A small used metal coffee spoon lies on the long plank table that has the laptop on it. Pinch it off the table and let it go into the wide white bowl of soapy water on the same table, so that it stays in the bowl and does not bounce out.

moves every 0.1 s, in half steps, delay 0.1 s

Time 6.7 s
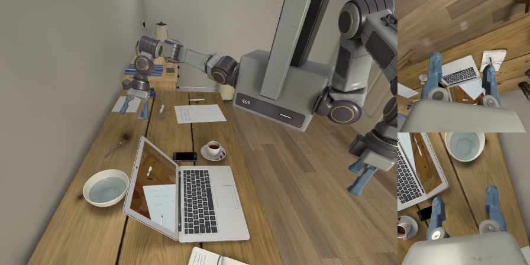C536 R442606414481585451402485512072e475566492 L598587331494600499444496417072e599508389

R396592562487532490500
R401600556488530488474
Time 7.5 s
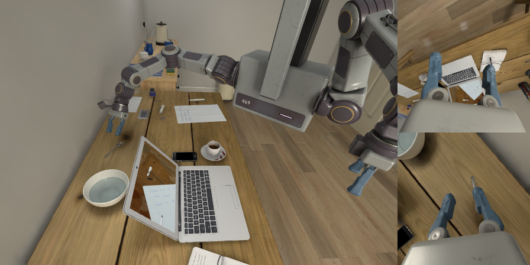C536 R414641428478582448408500540030e471567484 L598587331495600499444496417072e599508389

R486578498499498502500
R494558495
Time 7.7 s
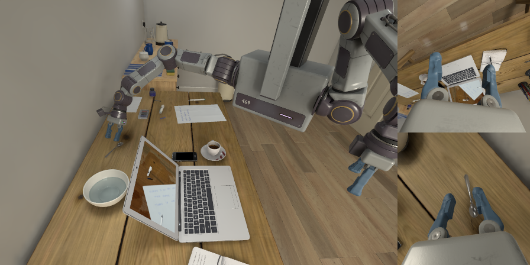C536 R412649429477582448408500540030e469568479 L598587331495600499444496417072e599508389

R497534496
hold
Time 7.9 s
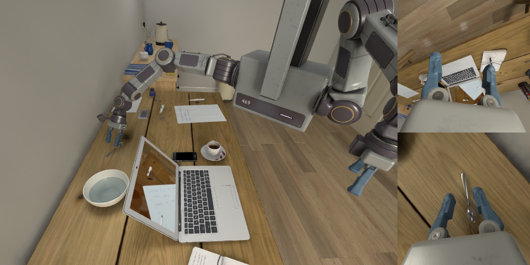C536 R411653428478582447408500539030e468570477 L598587331495600499444496417072e599508389

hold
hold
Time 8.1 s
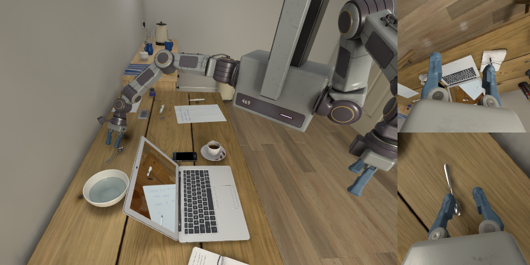C536 R411655428478582447408500539030e468571476 L598587331495600499444496417072e599508389

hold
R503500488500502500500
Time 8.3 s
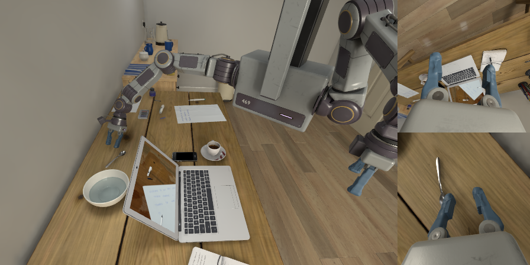C536 R411655428477582447408500539030e468571476 L598587331495600499444496417072e599508389

R508500477
R518500457500504500500
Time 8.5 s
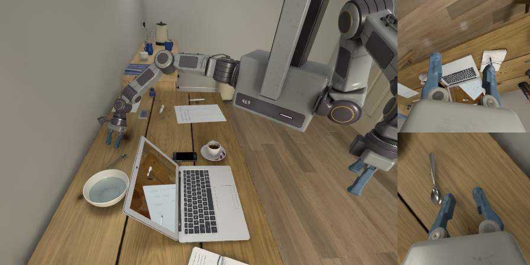C536 R411655428477582447408500540030e468570476 L598587331495600499444496417072e599508389

R524500443500504500500
R529500438500504500500
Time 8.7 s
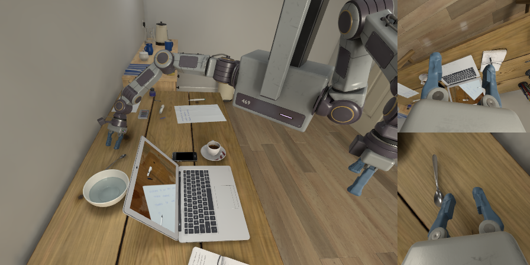C536 R413655424477582448409500541030e468570475 L598587331495600499444496417072e599508389

R526500444500504500500
R520498456
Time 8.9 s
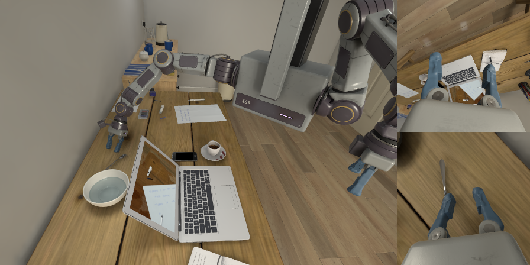C536 R415655419476582448409500542030e468569473 L598587331495600499444496417072e599508389

R514498469
hold
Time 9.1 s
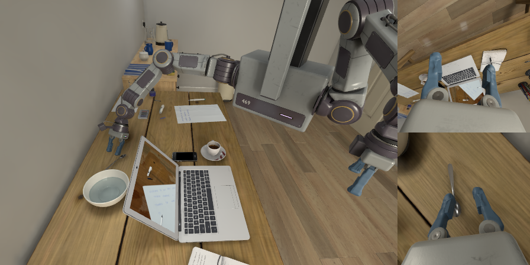C536 R417655415475582448410500543030e467569472 L598587331495600499444496417072e599508389

R504500491
hold
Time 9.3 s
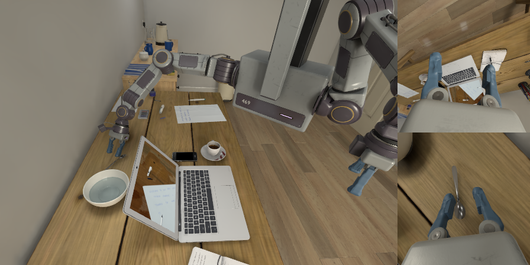C536 R418654414475582448410500543030e467569471 L598587331495600499444496417072e599508389

hold
hold
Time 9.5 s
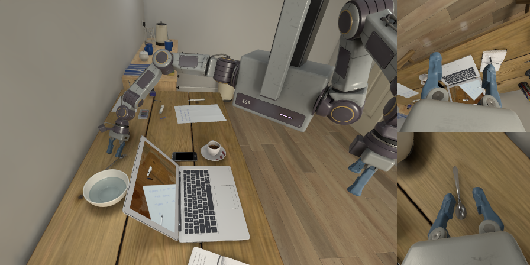C536 R418655414475582448410500543030e467569471 L598587331495600499444496417072e599508389

R500502496500502500500
R501506489500506500500
R502510481500510500500
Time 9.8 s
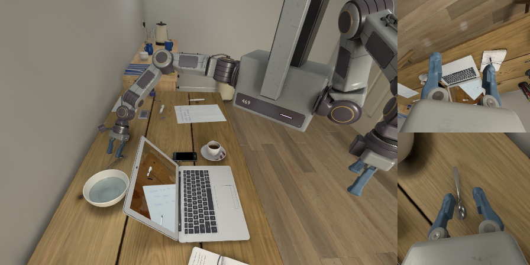C536 R418655413475582448410500543030e467569471 L598587331495600499444496417072e599508389

R504516478500512500500
R505518480500510500500
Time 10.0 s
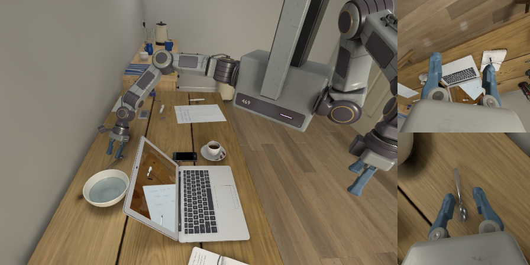C536 R418656412474582449411500546030e467569469 L598587331495600499444496417072e599508389

R505520485500508500500
R503520488
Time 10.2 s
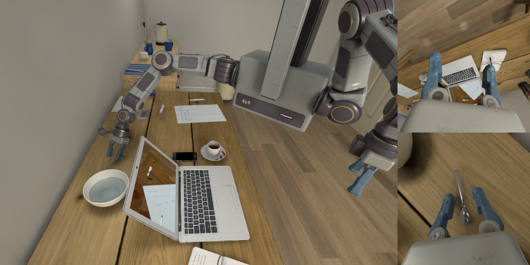C536 R418657410472582450413500548030e467570467 L598587331495600499444496417072e599508389

R502520492
R501516494
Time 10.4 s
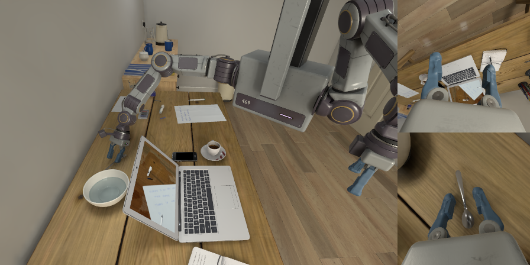C536 R419659409472582450413500550030e466571466 L598587331495600499444496417072e599508389

R501514498500500500491
hold
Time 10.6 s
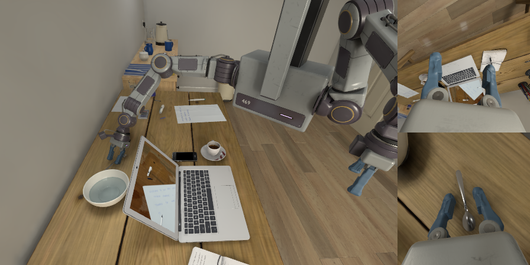C536 R419660409472582450413500550030e466572465 L598587331495600499444496417072e599508389

R500508500500500500470
hold
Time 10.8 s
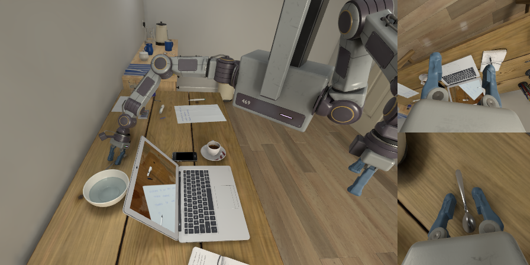C536 R419661409472582450413500550021e466572465 L598587331495600499444496417072e599508389

R500506500
hold
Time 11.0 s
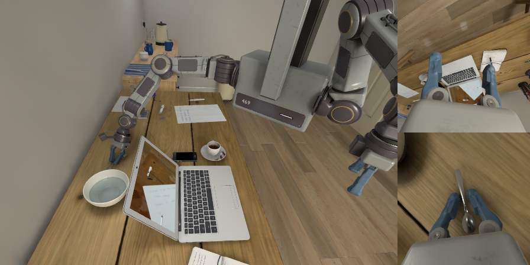C536 R419661409472582450413500550005e466573464 L598587331495600499444496417072e599508389

hold
hold
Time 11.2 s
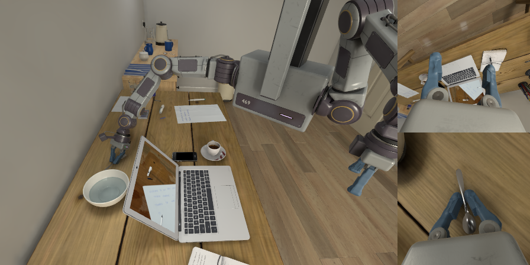C536 R419662409472582450413500550004e466573464 L598587331495600499444496417072e599508389

R500488500
R500470500
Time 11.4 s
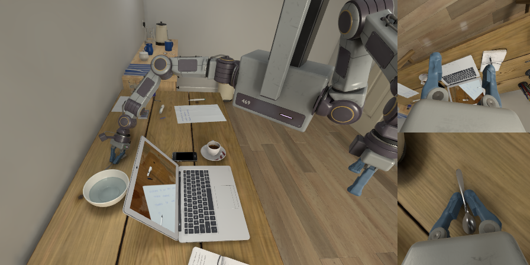C536 R419662409472582450413500550003e466573465 L598587331495600499444496417072e599508389

R501440494500498500500
R503414488500494500500
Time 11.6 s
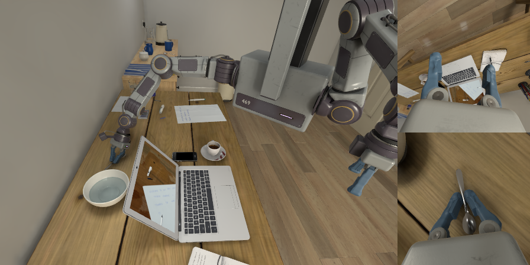C536 R419659409471582450413500550003e467570466 L598587331495600499444496417072e599508389

R507394477499486502500
R511382463497482501500
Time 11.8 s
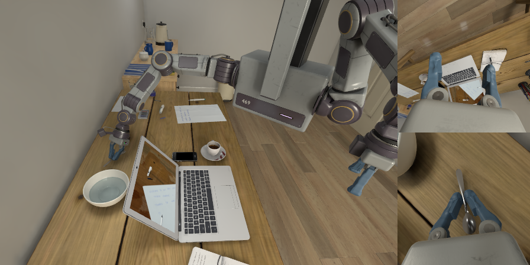C536 R419652408472582450412500548003e467566470 L598587331495600499444496417072e599508389

R514380447497478501500
R517384431498476499500e503458488
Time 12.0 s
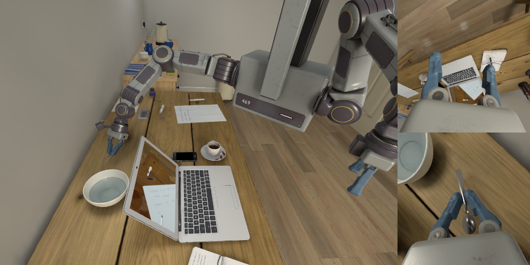C536 R420642405474581447410499544003e468562471 L598587331495600499444496417072e599508389

R521394413498474499500
R525408399497472501500
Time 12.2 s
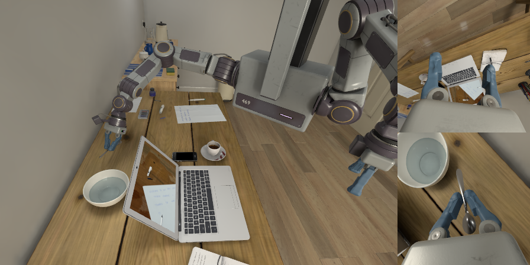C536 R421633399478581445407500538003e468559469 L598587331495600499444496417072e599508389

R527430385497472501500
R531454377497474501500
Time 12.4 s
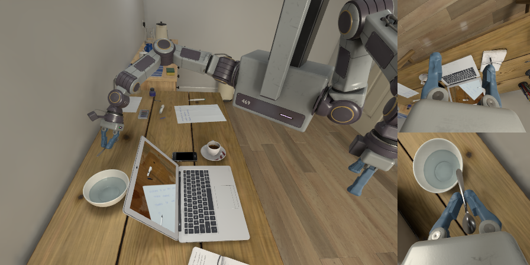C536 R423625391482580443405500530003e468556464 L598587331495600499444496417072e599508390

R531486376497476501500
R530512384496480500500
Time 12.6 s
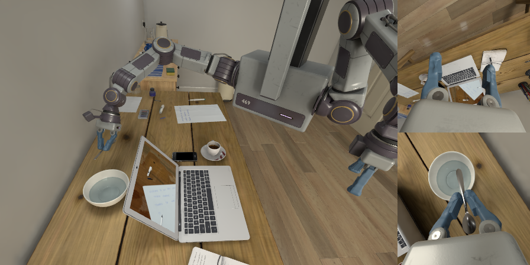C536 R425622380486580442403500523003e468555455 L598587331495600499444496417072e599508390

R523536407497484501500
R518550433497488501500
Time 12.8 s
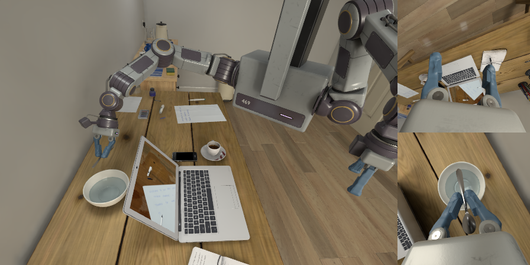C536 R428623371490580440401500517003e469557447 L598587331495600499444496417072e599508390

R512548459
R506540478
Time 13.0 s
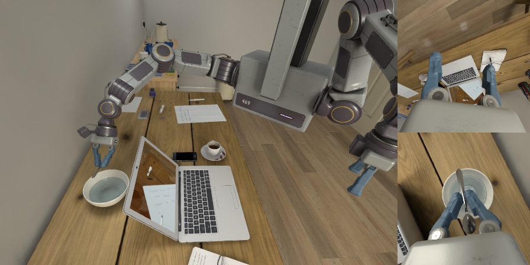C536 R429627366492579440401500514003e469560443 L598587331495600499444496417072e599508390

R502526492
hold
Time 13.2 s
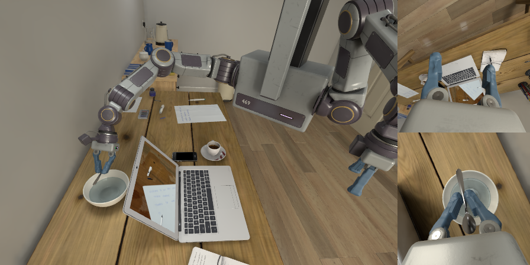C536 R430630364492579439401500513003e469562442 L598587331495600499444496417072e599508390

hold
hold
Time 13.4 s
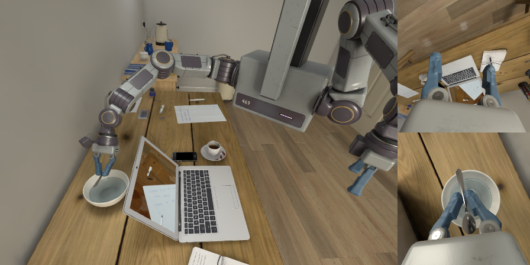C536 R430631364492579439401500513003e469562441 L598587331495600499444496417072e599508390

hold
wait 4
R497512501
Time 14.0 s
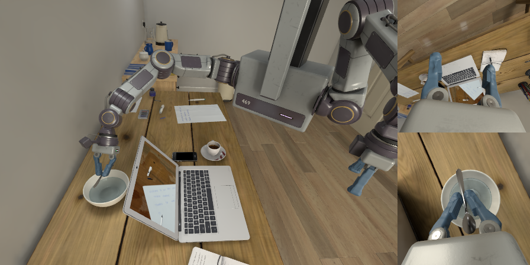C536 R430631364492579439401500513003e469562441 L598587331495600499444496417072e599508389

R497526501
R497546501
